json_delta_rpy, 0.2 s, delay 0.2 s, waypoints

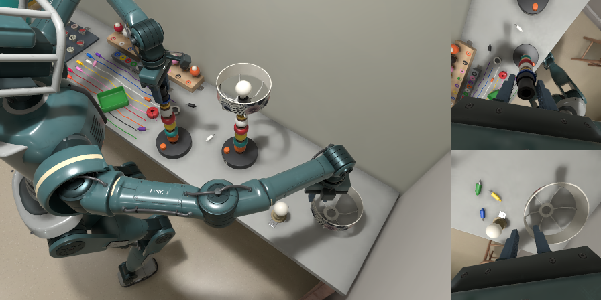R 589 -475 127, 0 0 -100, 84 -54 0, 30. L 340 -14 276, 0 0 -100, -74 -67 0, 44. Base. Camera 159 -678 1026, 27 45 -85, 86 -52 -1

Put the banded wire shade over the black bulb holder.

{"right": {"position": {"x": -0.6, "y": -0.1, "z": 1.4}, "rotation": {"roll": 0.2, "pitch": -0.2, "yaw": 0.1}}, "left": {"position": {"x": -0.4, "y": 0.1, "z": 1.7}, "rotation": {"roll": 0.0, "pitch": 0.1, "yaw": -0.2}, "grip": 0.44}, "base": {"forward": -0.1, "left": 0.1, "turn_left": 0.0}}
